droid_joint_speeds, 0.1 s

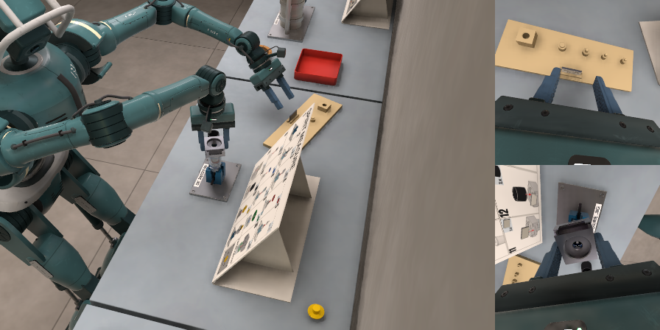R joints 112 -8 -111 66 -59 78 134, 472 95 137, 1 1 -100, -93 -37 -1, 52. L joints 89 70 -99 84 -82 38 -11, 602 408 80, 64 -24 -73, -36 -93 -1, 54. Torso joints 359. Base. Camera 818 -903 1092, -18 69 -70, 97 25 1

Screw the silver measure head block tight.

[0.09, -0.05, -0.15, -0.03, 0.20, -0.08, 1.36, 0.58, 0.00, 0.00, 0.00, 0.00, 0.01, 0.00, -0.01, 0.51, 0.000, 0.000, 0.000, 0.00]
